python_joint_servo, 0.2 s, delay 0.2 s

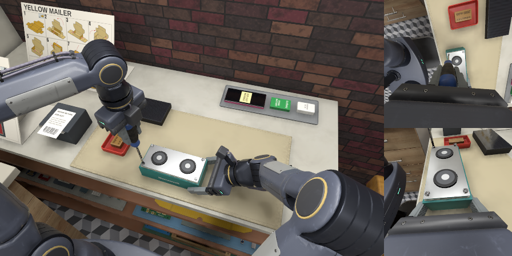R joints 3 33 2 113 48 48 50, 412 -36 826, -3 81 -58, 100 4 0, 90. L joints -4 10 31 95 -22 89 -66, 369 121 1020, 0 0 -100, 97 -23 0, 29. Torso joints 385. Base. Camera 69 -184 1542, 56 25 -79, 37 -93 -4
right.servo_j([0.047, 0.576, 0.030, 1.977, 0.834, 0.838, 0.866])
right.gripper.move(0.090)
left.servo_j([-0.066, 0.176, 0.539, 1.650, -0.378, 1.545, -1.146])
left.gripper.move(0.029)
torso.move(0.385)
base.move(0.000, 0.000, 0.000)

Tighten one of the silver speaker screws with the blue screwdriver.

right.servo_j([0.044, 0.577, 0.029, 1.974, 0.830, 0.840, 0.871])
right.gripper.move(0.080)
left.servo_j([0.010, 0.187, 0.614, 1.656, -0.390, 1.547, -1.985])
left.gripper.move(0.000)
